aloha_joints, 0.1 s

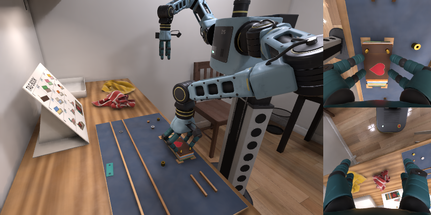R joints -14 136 29 129 -49 69 139, 353 -210 294, 0 0 -100, 0 100 0, 112, tips 19 -66 131, 19 66 131, -19 66 131, -19 -66 131. L joints 70 81 -101 127 -112 67 71, 332 302 37, 1 -1 -100, 94 34 0, 48, tips 19 32 116, 19 -32 116, -19 -31 116, -19 31 116. Torso joints 723. Base. Camera 454 801 440, -8 -90 -43, -100 8 2
[1.214, 1.419, -1.757, 2.223, -1.961, 1.172, 1.236, 0.43, 0.019, 0.032, 0.116, 0.019, -0.032, 0.116, -0.019, -0.031, 0.116, -0.019, 0.031, 0.116, -0.253, 2.369, 0.509, 2.253, -0.863, 1.212, 2.432, 1.00, 0.019, -0.066, 0.131, 0.019, 0.066, 0.131, -0.019, 0.066, 0.131, -0.019, -0.066, 0.131, 0.723, 0.000, 0.000, 0.000]

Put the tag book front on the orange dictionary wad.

[1.222, 1.429, -1.749, 2.235, -1.950, 1.185, 1.231, 0.43, 0.019, 0.032, 0.116, 0.019, -0.032, 0.116, -0.019, -0.032, 0.117, -0.019, 0.032, 0.117, -0.253, 2.369, 0.509, 2.253, -0.863, 1.212, 2.433, 1.00, 0.019, -0.066, 0.131, 0.019, 0.066, 0.131, -0.019, 0.066, 0.131, -0.019, -0.066, 0.131, 0.723, 0.000, 0.000, 0.000]
